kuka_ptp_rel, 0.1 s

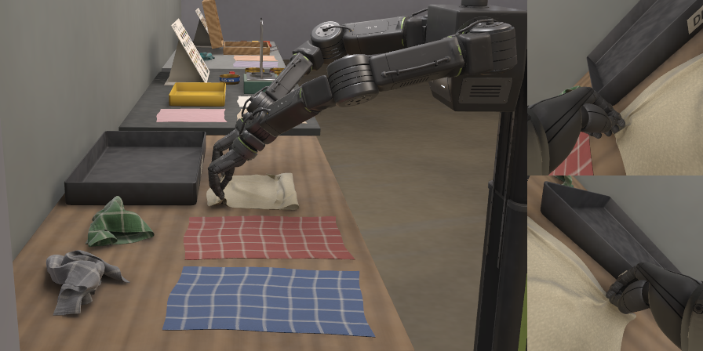R joints 84 28 -121 74 47 -38 80, 647 -163 29, 3 0 -100, 100 0 3, 0, tips 12 42 101, 19 44 105, 3 46 105, -11 41 102, -24 43 92. L joints 80 11 -115 62 49 -45 81, 653 39 29, 3 0 -100, -100 0 -3, 0, tips 11 -48 100, 18 -37 104, 3 -37 105, -11 -38 102, -23 -40 92. Torso joints 807. Base. Camera 617 1782 570, -4 -96 -27, -100 3 1

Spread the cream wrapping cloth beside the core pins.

R: PTP_REL {A1 0.44, A2 0.43, A3 0.13, A4 0.90, A5 0.04, A6 -0.49, A7 -0.01}
L: PTP_REL {A1 0.39, A2 0.52, A3 0.11, A4 1.35, A5 -0.52, A6 -0.63, A7 0.66}
